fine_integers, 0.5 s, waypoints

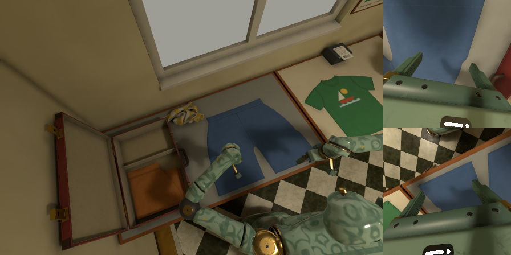R 431 -99 193, 0 0 -100, 0 100 0, 110. L 491 290 115, 0 0 -100, 0 100 0, 110. Base. Camera 288 437 1110, 41 0 -91, -15 -99 -7
43129,-9922,19316,4,-31400,-2,11000,49109,29036,11490,18,-31407,6,11000,0,0,0

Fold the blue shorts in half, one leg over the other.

43133,-9941,19308,5,-31406,4,11000,49110,29016,11487,16,-31415,10,11000,-1667,12060,-1803
